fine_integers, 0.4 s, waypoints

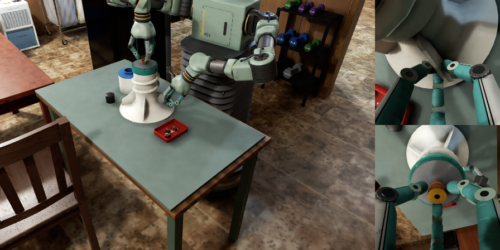R 491 -110 1014, 0 -1 -100, -48 88 -1, 35, tips 0 -26 146, 22 13 146, -22 12 146. L 448 -30 803, 32 -49 -81, -84 -54 0, 1, tips 0 15 145, 4 -1 146, -6 -2 146. Base. Camera 1360 673 1550, -67 -43 -61, -56 83 3
49104,-10978,101390,7796,-30423,91,3500,0,-2550,14604,2185,1278,14592,-2246,1245,14640,44820,-3034,80307,24105,-13092,7725,53,0,1461,14479,393,-122,14619,-582,-171,14551,0,0,0

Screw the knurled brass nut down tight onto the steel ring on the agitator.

49101,-11011,101369,21497,-22860,20,3673,0,-2566,14602,2222,1288,14589,-2262,1265,14636,44734,-2978,79851,24159,-13102,7632,2208,0,-467,13368,-2459,1393,12141,2095,1215,12343,1,-7,-3
